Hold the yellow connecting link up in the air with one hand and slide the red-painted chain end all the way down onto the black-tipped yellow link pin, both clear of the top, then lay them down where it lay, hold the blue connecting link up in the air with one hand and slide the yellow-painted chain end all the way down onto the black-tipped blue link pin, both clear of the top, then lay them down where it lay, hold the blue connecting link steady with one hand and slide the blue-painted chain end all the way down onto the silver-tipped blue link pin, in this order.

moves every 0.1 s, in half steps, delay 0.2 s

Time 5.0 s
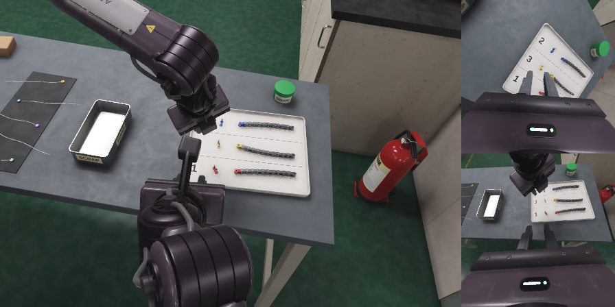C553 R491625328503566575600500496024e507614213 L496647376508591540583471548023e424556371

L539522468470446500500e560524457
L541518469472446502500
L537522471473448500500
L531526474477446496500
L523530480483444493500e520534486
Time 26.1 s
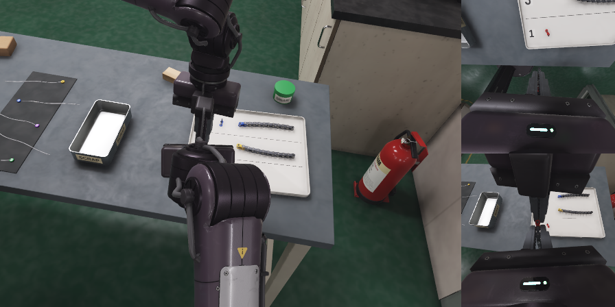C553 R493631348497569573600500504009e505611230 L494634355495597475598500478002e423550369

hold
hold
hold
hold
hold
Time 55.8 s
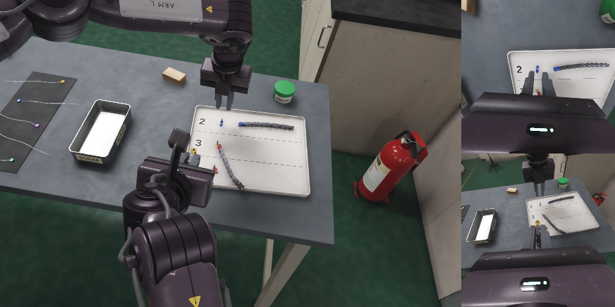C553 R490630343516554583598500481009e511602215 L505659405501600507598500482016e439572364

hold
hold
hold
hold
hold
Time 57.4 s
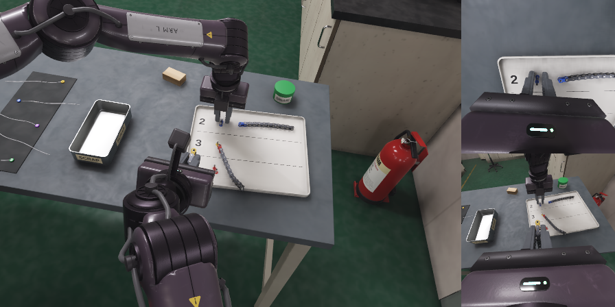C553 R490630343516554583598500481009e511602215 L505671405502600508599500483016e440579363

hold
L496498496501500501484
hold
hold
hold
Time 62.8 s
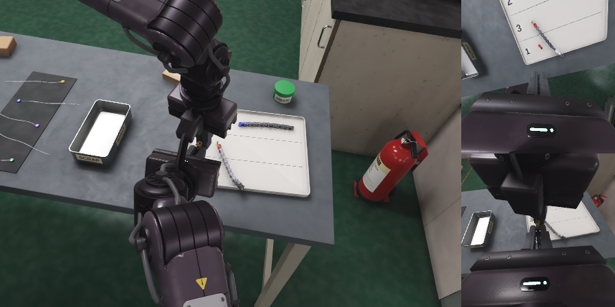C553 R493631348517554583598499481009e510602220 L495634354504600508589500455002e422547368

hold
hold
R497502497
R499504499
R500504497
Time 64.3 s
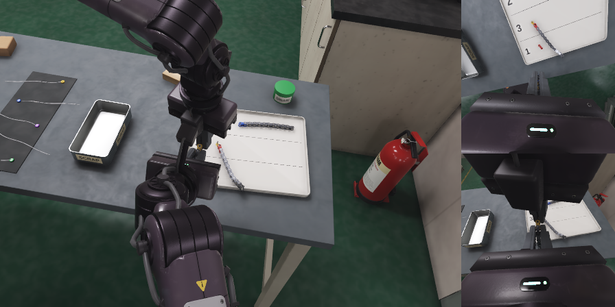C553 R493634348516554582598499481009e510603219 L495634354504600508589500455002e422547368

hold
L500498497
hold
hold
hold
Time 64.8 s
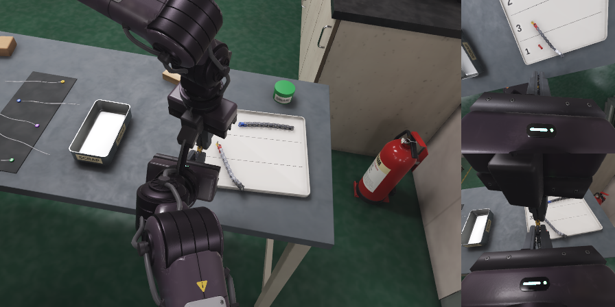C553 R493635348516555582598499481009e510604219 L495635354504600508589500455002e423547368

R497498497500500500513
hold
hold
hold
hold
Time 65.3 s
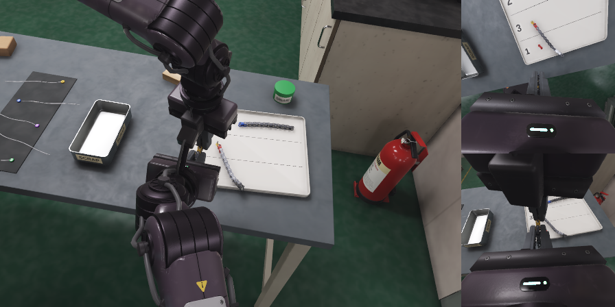C553 R493635348517555582598499481010e510604219 L495635354504600508589500454002e423547368

hold
R498494493 L503498505500496500500
R492482479 L518500524500486497500
R485472468 L533504538500474492500
R484470467 L546506538499462483500
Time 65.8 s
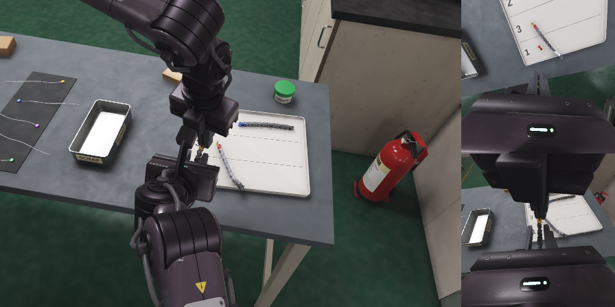C553 R492634347516555582598500481022e510604219 L496634356504600508590500457002e423548368

R486476474 L554506535502454477500
R491488486 L556508534501450474500
L556508534500450476500
R499498499 L556508534499452475500e520520496
L556510534501452474500
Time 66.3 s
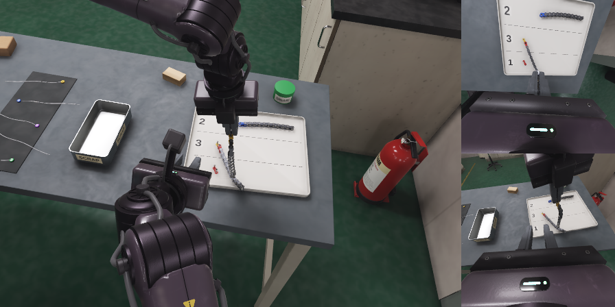C553 R489629341516555582598499481022e511602215 L511637367518598512598482496002e426553369

L552512538500450476500
L539520543499456483500
R499498499 L510538549497468497500
L483552552492482509500
L463558550490492518500
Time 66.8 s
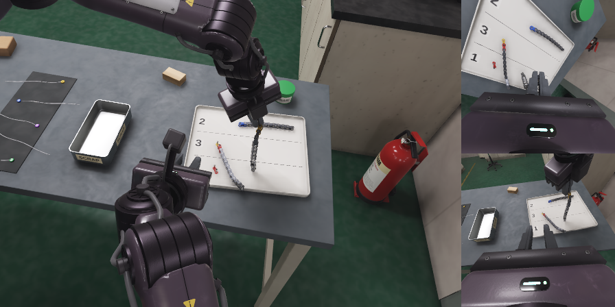C553 R489629341516555582598499481022e511602215 L524642378528593522586465538002e431560368

L456558546489498522500
L454558542490500523500
L453558544490500523500
L453558544490500523500
L457552542491500519500
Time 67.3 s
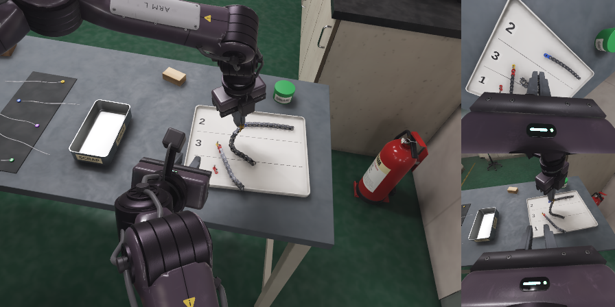C553 R489629341516555582598499481022e511602215 L514659392509599513588486546002e437569366

L461538535495500512500
L468524527
L473518519501500501500
L481514510501500501510
hold
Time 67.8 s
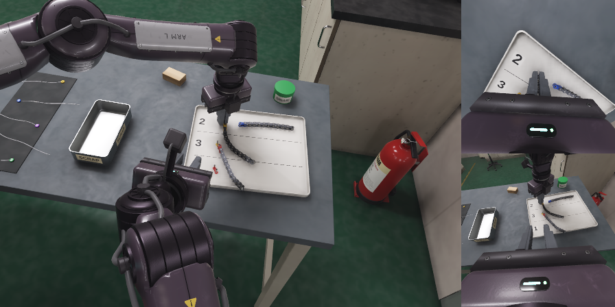C553 R489629341516555582598500481022e511602215 L504671403497600508589500546002e444581360

hold
hold
L496500496500500500500
hold
hold
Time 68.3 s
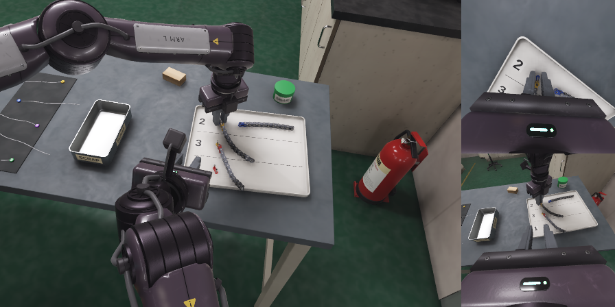C553 R489629341516555582598500481022e511602215 L503672404496600508589500546012e444583360

hold
hold
L494500498
hold
R500498500
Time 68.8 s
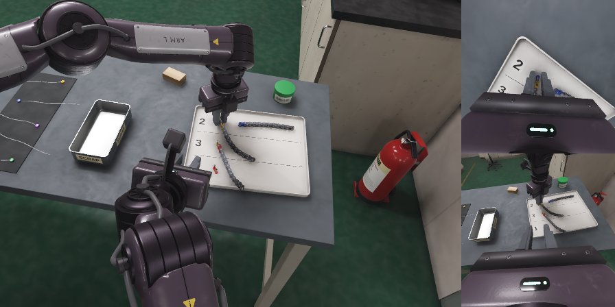C553 R489629341516555582598500481022e511602215 L503672404496600508589500546012e444583360

hold
hold
hold
hold
hold
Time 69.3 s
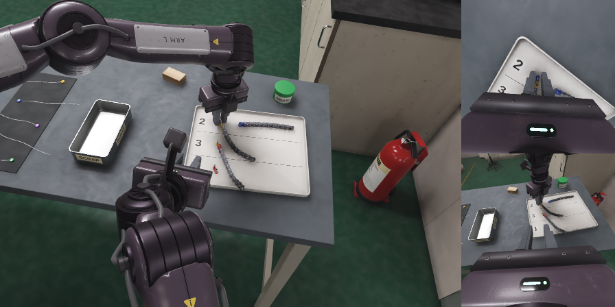C553 R489629341516555582598500481022e511602216 L503672404496600508589500546012e444583360

hold
hold
hold
hold
hold
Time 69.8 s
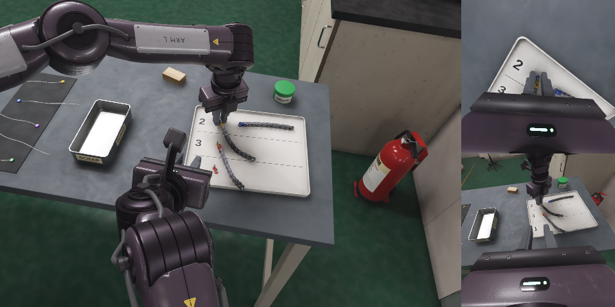C553 R489629341516555582598500481022e511602216 L503672404496600508589500546012e444583360

hold
hold
hold
L496480496500498500500
L497462495499492499510e500480497
R498498496 L504464493498480496500
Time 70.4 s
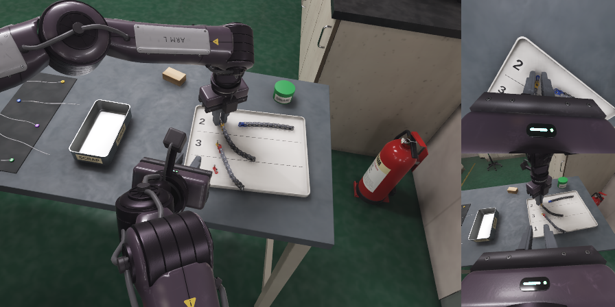C553 R489629341516555582598500481022e511602216 L503672404496600507589500546012e444583360

L508476491498468496500
L511486488497456495500
L513492488497450492500e516520479
L514496491497448492500e512512487
L512496492497446492500e505508488
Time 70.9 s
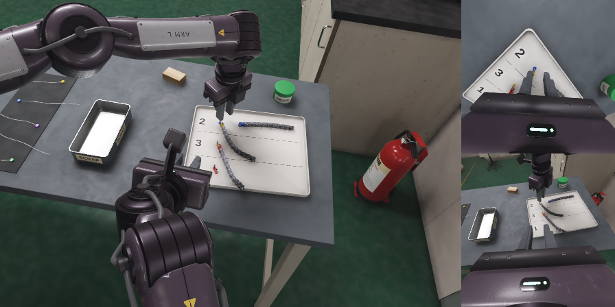C553 R489629341516555582598500481022e511602215 L507665404499600504572498570022e446582357

L512496492497446492500e508512488
L514498491497446492500e505510491
L515498489495446490500e502510494
L512498492495448490500e500506500
R499498499 L511498494495454493500e502508494
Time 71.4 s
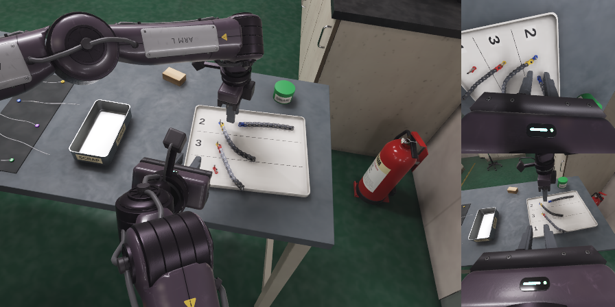C553 R489629341516555582598499481022e511602215 L512665402505600501527497596022e448584354

L508496494497460495500e507506495
L505498491498472496500e501502499
L500498494500484497500e497498503
hold
hold
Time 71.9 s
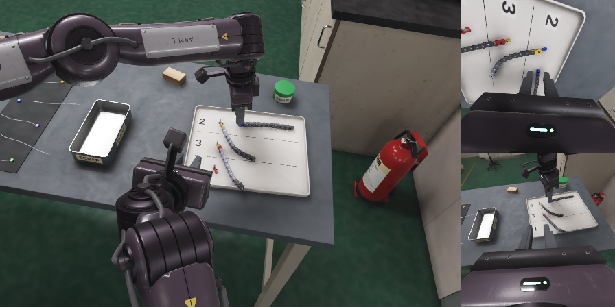C553 R489629341516555582598500481022e511601215 L516665402510600501490500600022e448584354

hold
hold
L493514493500498500500
L491530492
L491532492500498497500
L494522495
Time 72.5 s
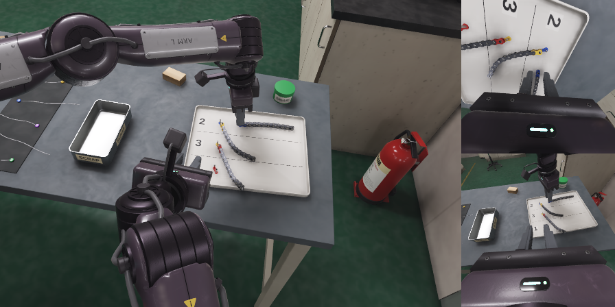C553 R489629341516555582598499481022e511602215 L516667402510599501488500599022e448584355

L493512496500500500500
hold
hold
hold
hold
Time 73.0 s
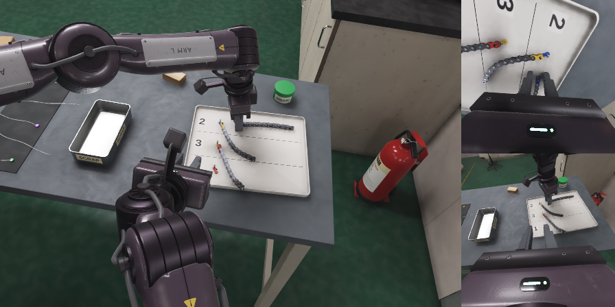C553 R489629341516555582598499481022e511602215 L516672402511599501488500599022e448588355

hold
L494496495500500500478
hold
hold
L494498495
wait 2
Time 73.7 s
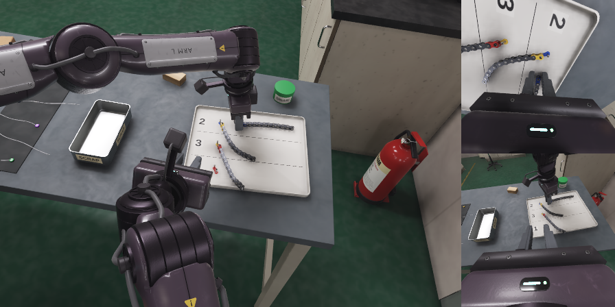C553 R489629341516555582598500481022e511602215 L516672402510599501488501599009e448588354

hold
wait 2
R495490488494502500503 L494474495501502499500
R494484476490506502500 L497450495503506497500
R493482475489508503500 L504428498509518492500
R493484478492508503500 L514418499516532488500
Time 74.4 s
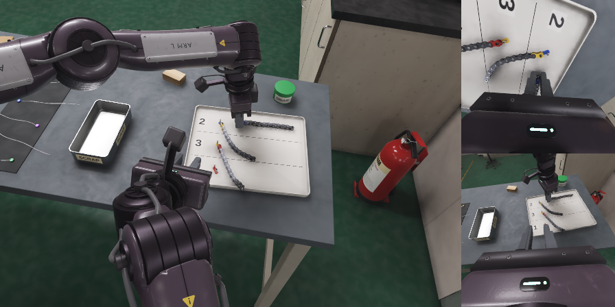C553 R489628339517557580598499480022e511601216 L517668402511599501489500599009e447586355

R494490486494504500503 L523408499520540483500
R498494493497502500500 L527406497522544482500
R500498497 L527408494522546482500e456446525
L521416489522548482500e459452522
R500500497 L504434474522550487500e453462523
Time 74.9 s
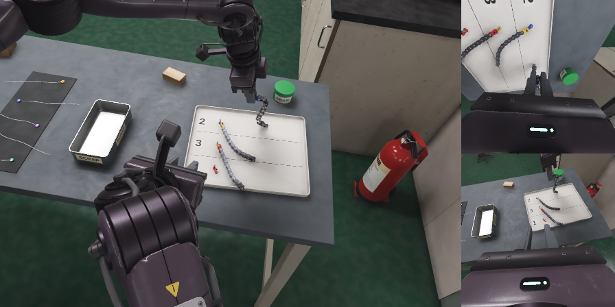C553 R488625336520562576597500475025e512597219 L523645402527595512522482596009e435570367

L483454458521552495500e452468521
L464472441518554500500
L451486429517556505500
L445494424516556509500
L445496424512556513500
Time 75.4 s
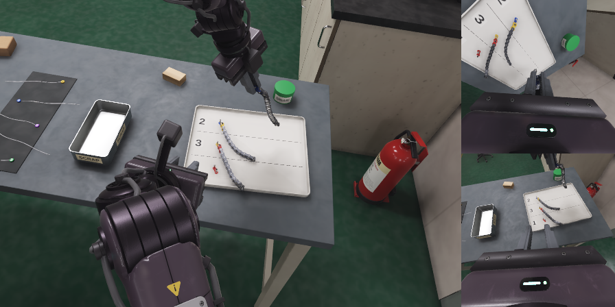C553 R488625336520562576597500475025e512597219 L520632392540591512563463568009e419558375

L448496427507556519500e493476493
L449496428501554525500e508472485
L451496429497552530500e524474479
L451496432496552531500
L452496433493550532500
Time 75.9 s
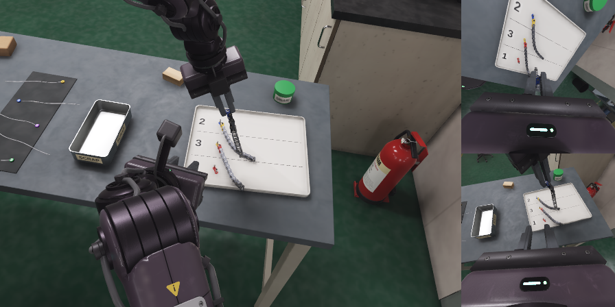C553 R488625336520562576597500475025e512597219 L505631372528596500593472522009e411552376

L454494432493546532500
L459494432496538526500
L468496431498526517500
L477496439498516509500
L483498453497508503500
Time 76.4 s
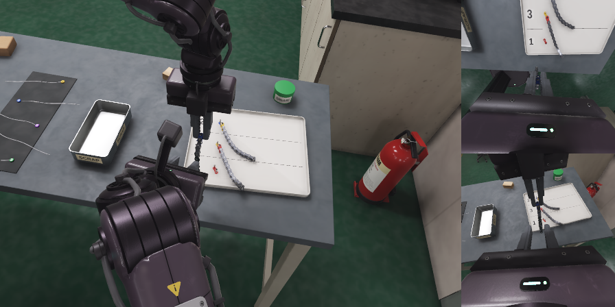C553 R488625336520562576597500475025e512597219 L493630354500600490598498481009e418546369

L491498471
L497498489500500500500
hold
hold
hold
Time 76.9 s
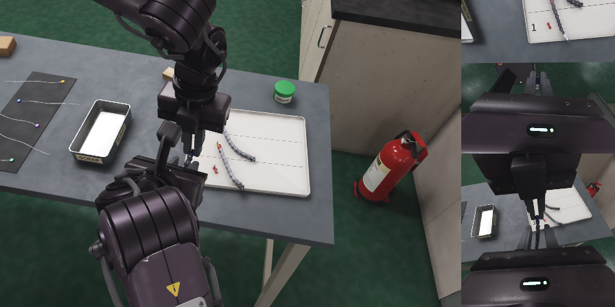C553 R488625336520562576597500475025e512597219 L490630346497599490597500476009e420545368

hold
R501510511500498500500
R504522525500496500500
R503520527
R502512518
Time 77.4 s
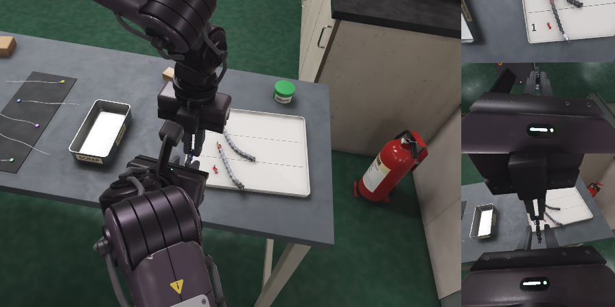C553 R488627338519562576597500476025e512597220 L490630346497599490597500476009e420545368

R500506508
L497498497
hold
R500498497500498500475
hold
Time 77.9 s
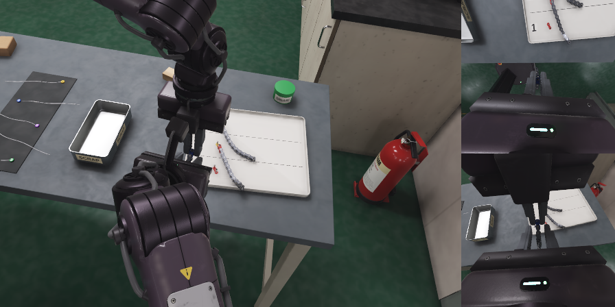C553 R489630342518562576597500477025e511599222 L490630346497599490597500476009e420545368

R499498499
hold
hold
hold
hold
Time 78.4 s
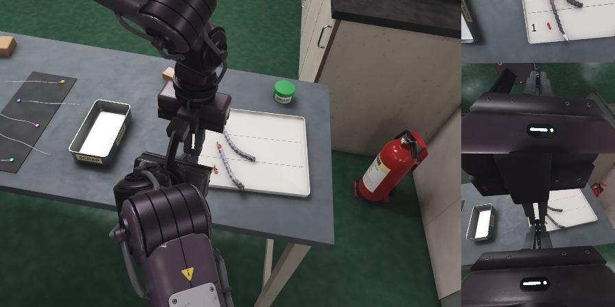C553 R489630342518562576597500478009e511599222 L490630346497599490597500476009e420545368

hold
hold
L500500497500500500511
hold
hold
R497496497501500499500
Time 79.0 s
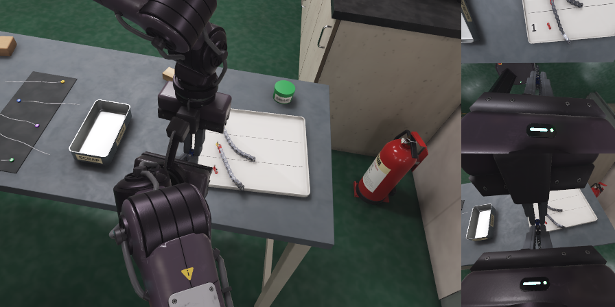C553 R489630342518562576597500478009e511599222 L490630346497599489597500476009e420545368

hold
L497498497
L501498511
L506498532501502499500e507496493
L511504548505512497491
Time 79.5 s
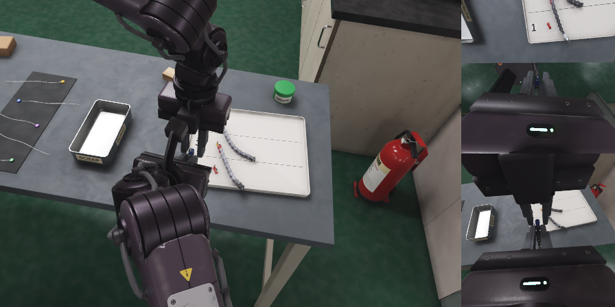C553 R489630342518562577597499478009e511599222 L490630346497599489597500476020e420545368

L513510554512528492500
L513516552518540489500
L511518545519548488500
L511520539522552487500e494508510
L509520538523552486500e490522520
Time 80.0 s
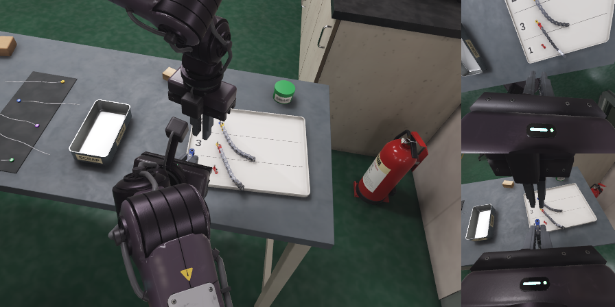C553 R489630342518562577597499478009e511599222 L494633360502600499588498453011e420544367

L512520538520554486500e486528525
L512520540519554488500e485534526
L514518539516556491500e486530522
L512520538514556496500e491532519
R500498497 L514520539511556499500e498530514
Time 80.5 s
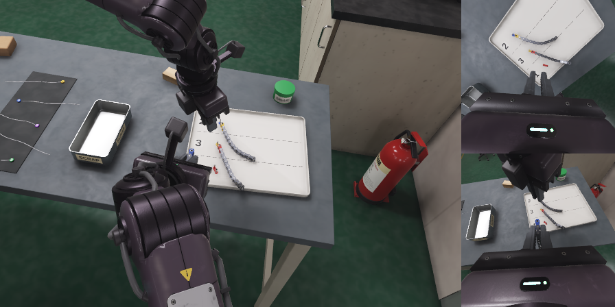C553 R489630342518562577597499478009e511599222 L498639372518598513553502415011e415549373

L514522539509558502500e503530511
L512520540506558508500e516532506
L514520539502558513500e532528497
L512520538501556517500e549520484
L512520538501556520500e564522474
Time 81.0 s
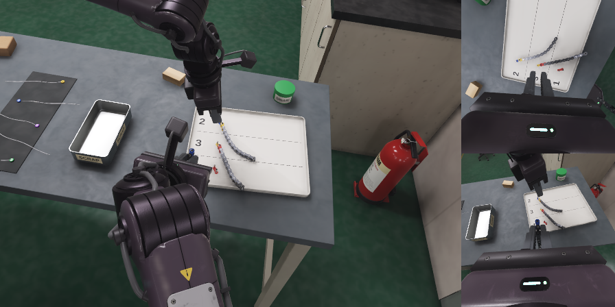C553 R489630342518562577597499477009e511599222 L502645383521597509500510400011e414557377

L511520536500556521500e576524463
L509522535500556521500
L509522532501556517500e581534449
L506524527499556513500e571544451
L502530518500558508500
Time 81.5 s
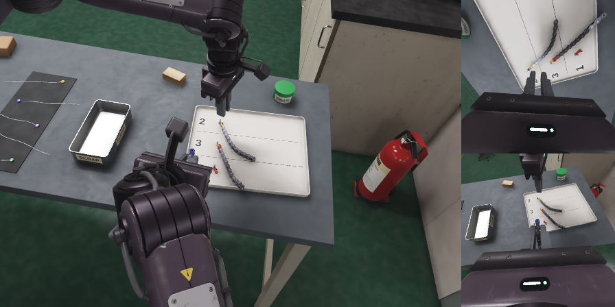C553 R489630342518562577597499477009e511599222 L505652395505600502447504415011e431562369

L502532507500558503500
L499530501500548500500
L496522499500536500500
L496512496500522500500
hold
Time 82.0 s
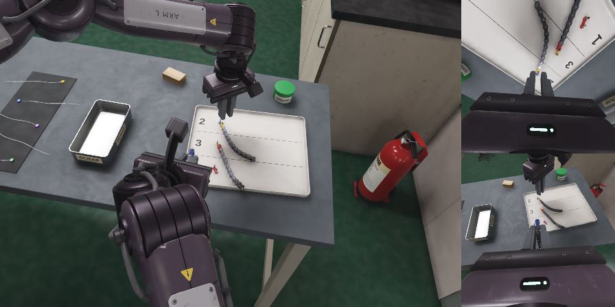C553 R489630342518562577597499478009e511599222 L506661399500600500413500451011e441570362

L497500497
hold
hold
hold
hold
L494496495
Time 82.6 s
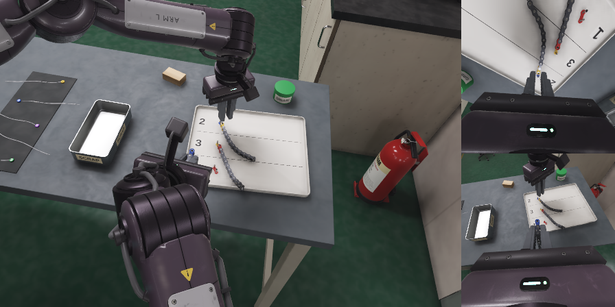C553 R489630342518562577597499478009e511599222 L507662399500600500410500457011e441570362

hold
hold
hold
hold
L496518499501502499500
L494536500
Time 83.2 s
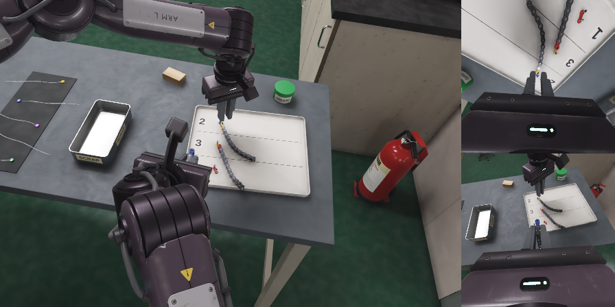C553 R489630342518562577597499478009e511599222 L506662398500600500410500457011e441570362

L496534499500502500500
L497522497
L497510497
L496502496
hold
